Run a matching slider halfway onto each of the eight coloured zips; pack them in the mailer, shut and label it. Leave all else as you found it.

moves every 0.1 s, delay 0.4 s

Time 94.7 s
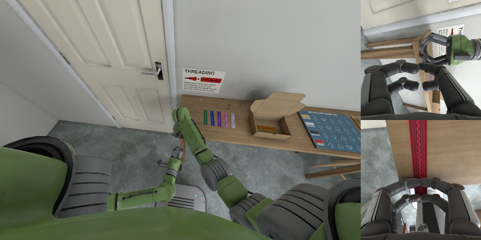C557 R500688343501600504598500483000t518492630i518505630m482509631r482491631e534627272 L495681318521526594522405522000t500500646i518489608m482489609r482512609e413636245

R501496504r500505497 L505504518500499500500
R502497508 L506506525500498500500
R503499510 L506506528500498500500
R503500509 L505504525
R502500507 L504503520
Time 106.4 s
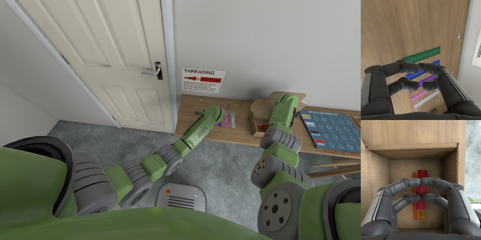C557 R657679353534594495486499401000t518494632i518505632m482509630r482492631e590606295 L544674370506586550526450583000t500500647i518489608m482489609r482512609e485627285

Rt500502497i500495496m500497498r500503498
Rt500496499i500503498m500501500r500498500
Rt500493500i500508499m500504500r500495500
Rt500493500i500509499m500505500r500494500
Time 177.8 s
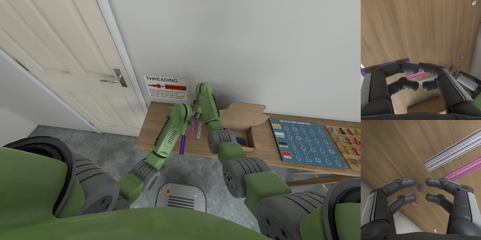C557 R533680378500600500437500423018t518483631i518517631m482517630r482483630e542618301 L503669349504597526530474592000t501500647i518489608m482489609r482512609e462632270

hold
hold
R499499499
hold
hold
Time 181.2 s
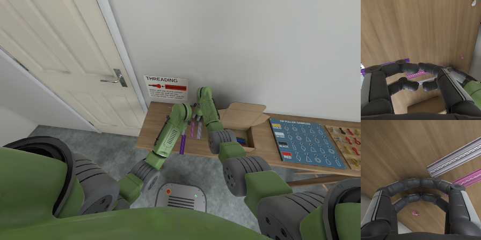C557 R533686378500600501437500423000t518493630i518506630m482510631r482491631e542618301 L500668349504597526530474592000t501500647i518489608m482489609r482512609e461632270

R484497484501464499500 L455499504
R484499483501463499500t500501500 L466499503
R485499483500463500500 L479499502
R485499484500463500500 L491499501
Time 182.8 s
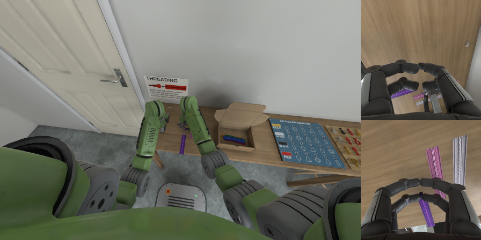C557 R508680354500600503596501471000t518492630i518506630m482510631r482491631e534628280 L472668353504597526529474592000t501500647i518489608m482489609r482512609e454633266

hold
hold
hold
hold
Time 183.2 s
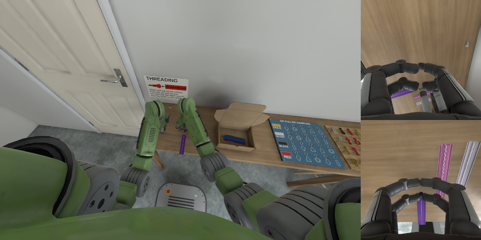C557 R506680352500600503599500487000t518492630i518506630m482510631r482491631e534628279 L472668353504597526529474592000t501500647i518489608m482489609r482512609e454633266

hold
L501498498
hold
L500499499
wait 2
B499500500
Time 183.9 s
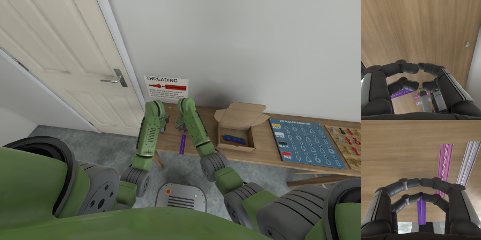C557 R506680352500600503599500486000t518492630i518506630m482510631r482491631e534628279 L472668353504597526529474592000t501500647i518489608m482489609r482512609e454633265

B491500500
B476499500
B461499501
B452499501
B451499500
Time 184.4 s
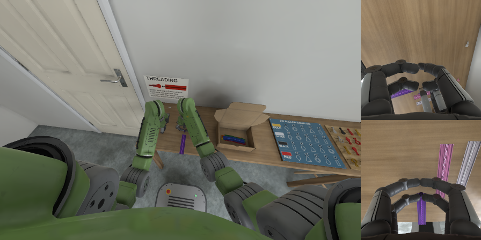C557 R506680352500600503599500486000t518492630i518506630m482510631r482491631e534628277 L472668352504597526529475592000t501500647i518489608m482489609r482512609e454633264

B459499500
B474499500
B490500500
hold
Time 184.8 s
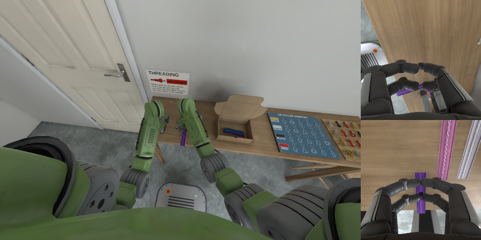C557 R506679352500600504599500487000t518492630i518506630m482510631r482491631e534628279 L472667353504596526529474592000t501500647i518489608m482489609r482512609e454633265

hold
R500500499
hold
hold
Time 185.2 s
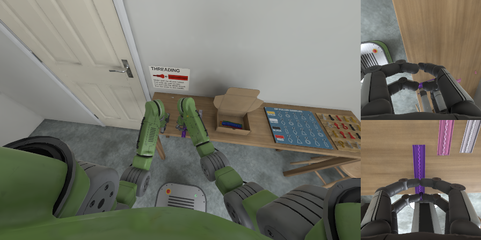C557 R507680353500600504599500486000t518492630i518506630m482510631r482491631e534628281 L472668354504596526529474592000t501500647i518489608m482489609r482512609e455633267

hold
hold
hold
hold
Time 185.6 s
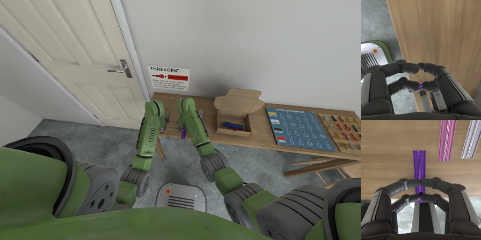C557 R506680352500600504599500486000t518492630i518506630m482510631r482491631e534628278 L472668353504596526529474592000t501500647i518489608m482489609r482512609e454633265

hold
hold
L506501489506500499500
L513506481513501498500
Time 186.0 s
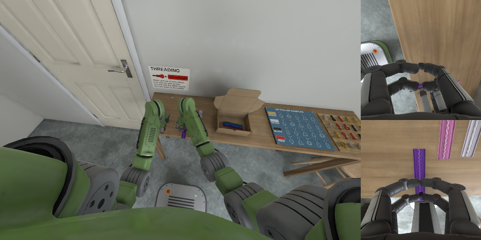C557 R506680352500600503599500486000t518492630i518506630m482510631r482491631e534628278 L472668353504597526529474592000t501500647i518489608m482489609r482512609e454633265

L520510471520501497500
L525512464526500496500
L528513460529500495500
R500499498 L529513459530501495500
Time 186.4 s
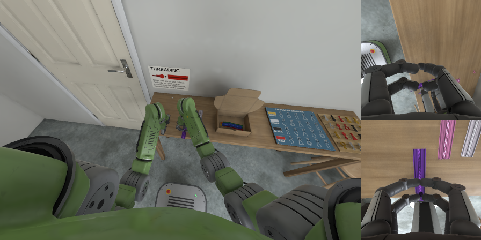C557 R506680352500600503599500486000t518492630i518506630m482510631r482491631e534628278 L474669349505594535529466589000t501500647i518489608m482489609r482512609e453636257

R499500491 L528514460529502495500
R497501483 L528514462528502495500
R496505478 L527514465527502496500
R496511475 L526512468526502496500
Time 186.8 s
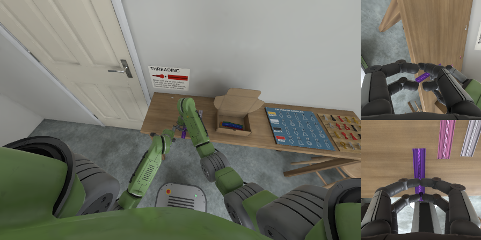C557 R506680352500600503599500486000t518492630i518506630m482510631r482491631e534628279 L486674335509572569526432568000t501500647i518489608m482489609r482512609e434637230

R498513478 L521508475520502496500
R499511484 L515504483513501497500
R499509491 L508502490507500498500
R500507496
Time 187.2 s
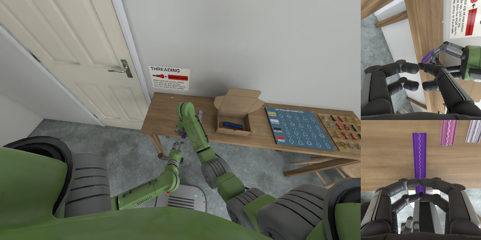C557 R505682343501600504599500487000t518492630i518506630m482510631r482491631e536632271 L497680320514539591523409535000t501500647i518489608m482489609r482512609e417636243

R500504498
R500501499
hold
hold
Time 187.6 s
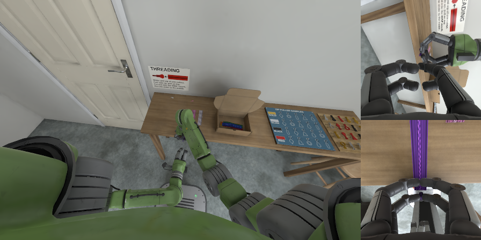C557 R504687339500600503599500487000t518492630i518506630m482510631r482491631e536634268 L501681315517526595520405522000t501500647i518489608m482489609r482512609e418639250

R500499501500501500500
R499499502
R500499503500501500500
R501499503
R501500503
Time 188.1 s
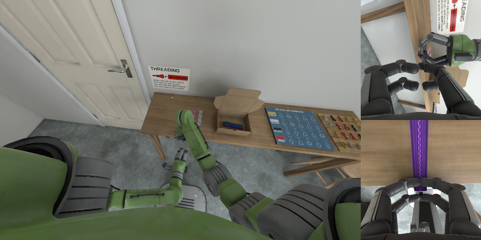C557 R504687339500600503599500486000t518492630i518506630m482510631r482491631e536634268 L501681315516526595520405523000t501500647i518489608m482489609r482512609e419638250

R501500503
hold
hold
R500499497
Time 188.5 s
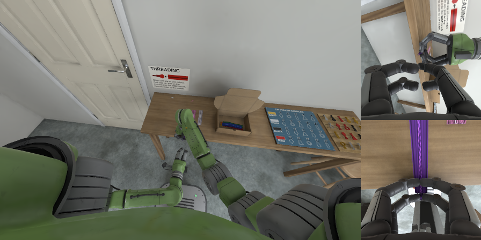C557 R504687341501600503599500485000t518492630i518506630m482510631r482491631e536633269 L501681315516526595520405523000t501500647i518489608m482489609r482512609e419638250

R500499495
R500499496
hold
hold
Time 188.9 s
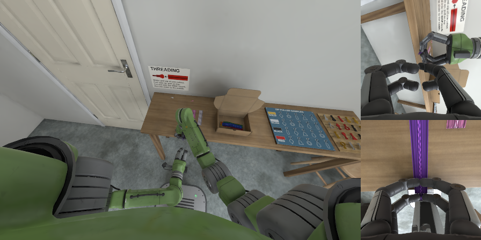C557 R504687341501600503599500485000t518492630i518506630m482510631r482491631e536633270 L501681315516526595520405523000t501500647i518489608m482489609r482512609e419638250

R501498501 L501502509
R501497504 L502504519
R502497509 L503505526
R502498512 L503506529501501500500
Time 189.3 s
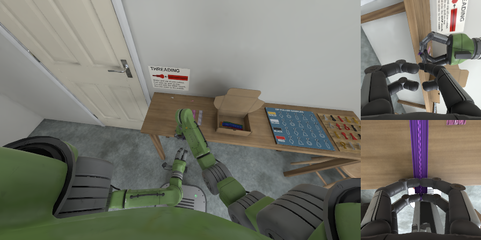C557 R504687341501600503599500485000t518492630i518506630m482510631r482491631e536633269 L501681315516526595520405523000t501500647i518489608m482489609r482512609e419638250

R502500509 L503505526
R502501506 L503503520
R501500503 L503501516
L502501514
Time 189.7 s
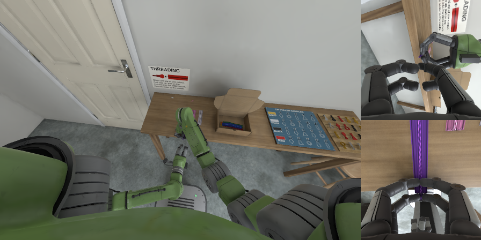C557 R505686344501600503599500485000t518492630i518506630m482510631r482491631e535632272 L502682325516526595520405522000t501500647i518489608m482489609r482512609e424640243

Rt500499500i500501500m500499499r500501499 L501500508
Rt500495500i500506500m500503499r500497499
Rt500493501i500509501m500506500r500494500
Ri500508501m500506500r500494500
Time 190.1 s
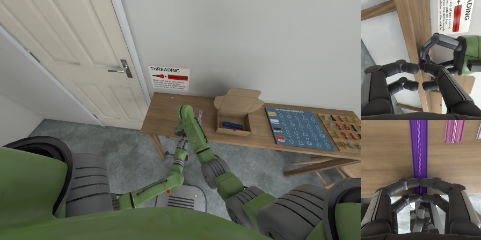C557 R505687346501600503599500485000t518492630i518506630m482509631r482491631e535632274 L503684334517525595520405522000t501500647i518489608m482489609r482512609e429642240

Rt500497500
hold
hold
hold
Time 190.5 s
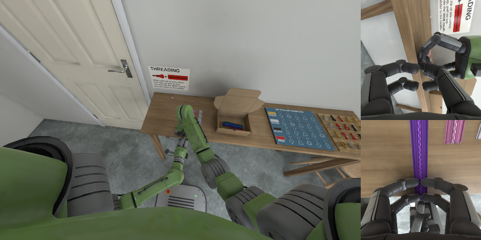C557 R505687346501600503599500485011t518486631i518513630m482514631r482487631e535632274 L503684335517525595520405522000t501500647i518489608m482489609r482512609e429642240

hold
R501498499 L501499500
R501496500 L501499501
R501496504 L500500501
R502499507 L500500501
R502503505 L501499502
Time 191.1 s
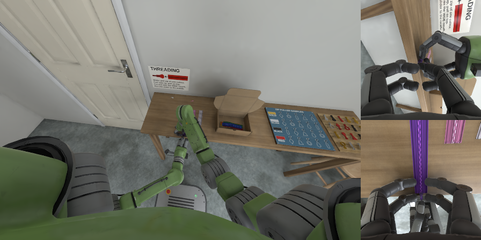C557 R505687346501600503599500485014t518485630i518515631m482515631r482485631e535632274 L503684335517525595520405522000t501500647i518489608m482489609r482512609e430642240

R500506501 L501499502
R500507498
R500506498 L501500501
R501505498 L501500503
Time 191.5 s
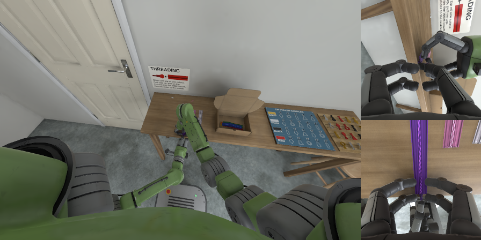C557 R505686348501600503599500485014t518485630i518515631m482515631r482485631e534631276 L503684336517525595520405522000t501500647i518489608m482489609r482512609e430642240

L501501505
R501504498 L501501507
Rm500501502r500499502 L501501509
L502500510t499500499
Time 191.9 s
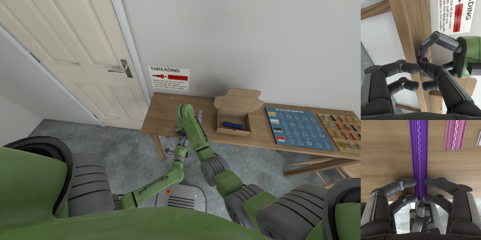C557 R505688349500600503599500485014t518485630i518515630m482515629r482486629e534631276 L504684338517525595520405522000t501500647i518489608m482489609r482512609e431642240

L502500510
R501504498500500500500t500500501m500502503r500498503 L502500510
Ri500501501r500497503 L502500510t500502501
R501504497 Lt500503502
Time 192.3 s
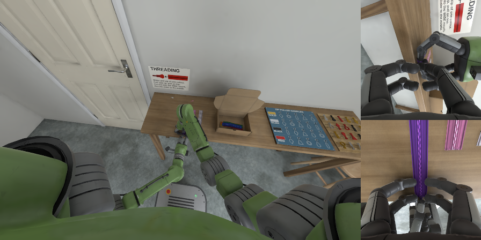C557 R505688349500600503599500485014t518485630i518515630m482514629r482486629e534631276 L504684341517525595520405522000t500500647i518489608m482489609r482512609e434643241

Lt501500500
Rt500499500m500503503r500496503 L501497501t501498500
R501502497 L501494500
R501497497 L500492499
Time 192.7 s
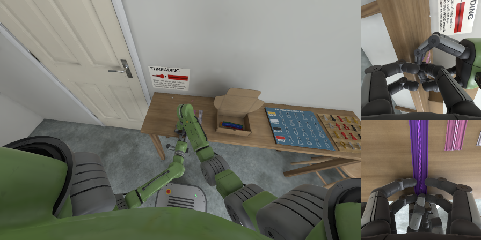C557 R505688349500600504599500485014t518485631i518515631m482514630r482486630e534631276 L505684345517525595520405522000t500501647i518489608m482489609r482512609e436643241

R501493498m500504503 L500492498
R500492501 L501495494
R500494503t500501500m500499499r500501499 L501499491
R501497507m500498498r500502498 L502502493
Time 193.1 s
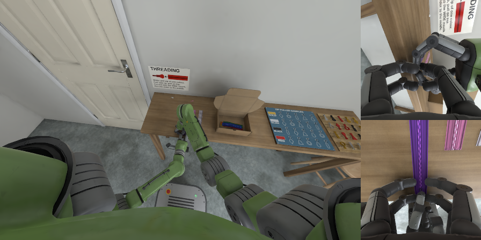C557 R505687349500600503599500485015t518484631i518515631m482515631r482485631e534631276 L505683345517525595520405522000t500500647i518489608m482489609r482512609e436643241

R502500509 L503505497
R502503507 L503507499
R502504504m500499499 L502507500t499500500
R501503501i500500499 L501506499
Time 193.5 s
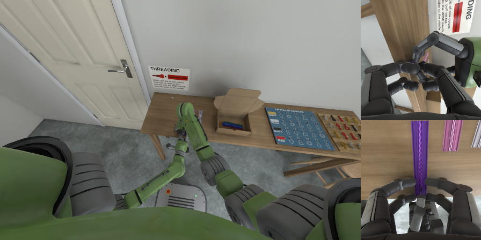C557 R505685350500600503599500485015t518485631i518516631m482517633r482483632e534630277 L505682343517525595520405522000t501500647i518489608m482489609r482512609e434643240

R500502499 L500504498
Lt500499499
R500501499 L500501499
Rt500503500i500498501m500497500r500503500 L500501500
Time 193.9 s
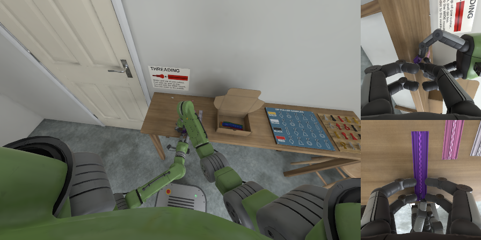C557 R506686352500600503599500485015t518485631i518516631m482516631r482484631e534629279 L506685342517525595520405522000t500500647i518489608m482489609r482512609e435643241

Rt500505500i500495501m500495500r500505500 Lt500496498
Ri500495500m500495500r500505500
Rt500504500i500494500m500495500r500505500 Lt501495498
Rt500503500i500494500m500495500r500505500
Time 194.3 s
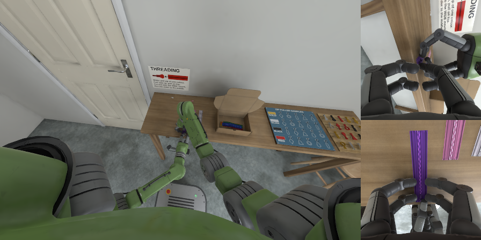C557 R506687353500600503599500485014t518486631i518515630m482515631r482485631e534630279 L506685342517525595520405522000t500503648i518489608m482489609r482512609e436643241

Rt500504500i500495500m500494500r500501500 Lt501495498
Rt500504499i500494499m500499499 Lt500494498
Rt500504500i500494500
Rt500505499i500494499 Lt500494497
